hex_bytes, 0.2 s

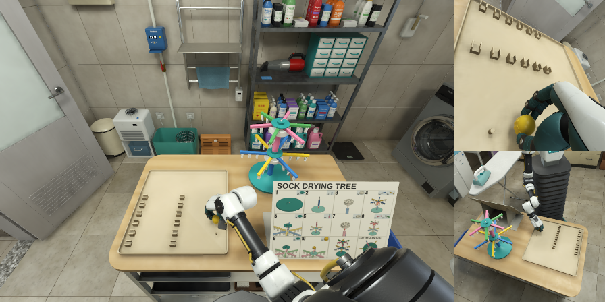R -44 744 418, 0 100 0, -86 0 51, 24, tips 15 26 124, 24 65 126, 6 65 125, -10 42 56, -22 41 51. Base. Head -30 42. Camera 790, 0 67 74, 100 0 0

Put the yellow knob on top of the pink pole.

7147D160B800800800E768008008008008008008008008008008008007FB80B7F4800800800800800
